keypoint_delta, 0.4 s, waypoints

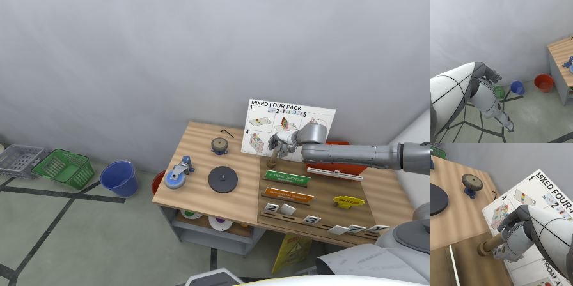R 299 664 538, -1 100 0, -45 0 89, 42, tips 14 21 134, 25 79 135, 6 79 135, -11 80 131. L -592 193 168, 0 100 0, 21 0 -98, 104, tips 9 10 133, 25 -112 135, 7 -113 135, -11 -113 131. Base. Head -12 48. Camera 1607, 0 75 67, 100 0 0

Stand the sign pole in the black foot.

R501523500494500513505500490t501506500i500492500m500492500r500492500 L500500500500500500500500500 B500500500
